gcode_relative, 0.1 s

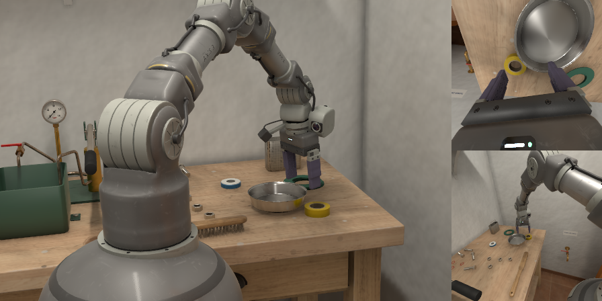R 650 38 86, 10 -4 -99, 43 90 1, 84. Camera -741 -690 609, 79 54 -27, 56 -83 -4

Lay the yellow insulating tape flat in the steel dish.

G91 G1 X-0.3 Y-3.0 Z-0.4 A0.0 B0.0 C-3.8 S84.1
